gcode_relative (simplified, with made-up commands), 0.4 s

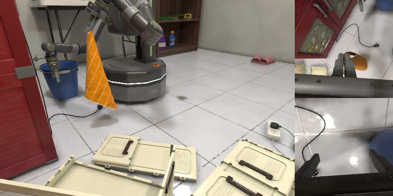R 581 -95 230, 0 0 -100, 0 -100 0, 110. L 439 270 558, 46 -29 -84, -85 -41 -32, 3. Camera 820 1244 634, -55 -72 -42, -79 61 -1

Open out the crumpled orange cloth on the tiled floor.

T2 G91 G1 X-3.8 Y-4.7 Z18.0 A-1.7 B-0.7 C2.6 S4.5
